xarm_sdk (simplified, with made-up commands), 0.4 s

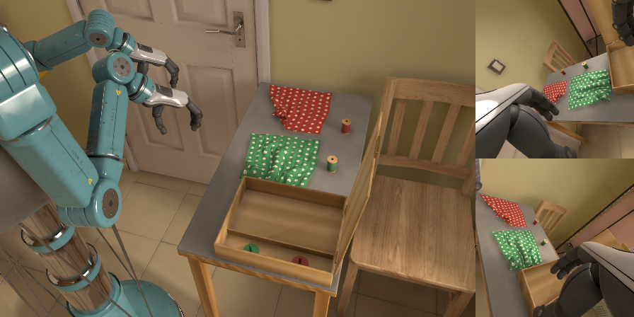R 351 -172 333, 0 0 -100, 81 -59 0, 58, tips 15 10 124, 21 83 126, 4 84 125. L 440 -3 333, 0 0 -100, -89 46 0, 58, tips 15 -10 124, 21 -83 126, 4 -84 125. Base. Camera -107 -828 993, 50 50 -71, 65 -75 -7
right.set_servo_cartesian([351.4, -171.8, 333.1, 180.0, -0.2, 53.9])
right.set_gripper_position(514)
right.move_thumb(15.1, 10.4, 124.5)
right.move_index(21.0, 83.2, 125.7)
right.move_middle(4.1, 83.7, 125.5)
left.set_servo_cartesian([439.9, -3.1, 332.7, -179.8, 0.0, -117.7])
left.set_gripper_position(514)
left.move_thumb(15.3, -10.4, 124.5)
left.move_index(21.0, -83.2, 125.7)
left.move_middle(4.3, -83.6, 125.4)
base.move(0.0, 0.0, 0.0)

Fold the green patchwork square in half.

right.set_servo_cartesian([351.1, -172.3, 333.1, 180.0, -0.2, 53.9])
right.set_gripper_position(513)
right.move_thumb(15.2, 10.0, 124.5)
right.move_index(21.1, 83.5, 125.7)
right.move_middle(4.1, 83.1, 125.4)
left.set_servo_cartesian([439.4, -3.5, 332.8, -179.7, 0.0, -117.7])
left.set_gripper_position(512)
left.move_thumb(15.4, -10.0, 124.5)
left.move_index(21.0, -83.5, 125.7)
left.move_middle(4.2, -82.9, 125.4)
base.move(36.7, 40.7, -3.7)
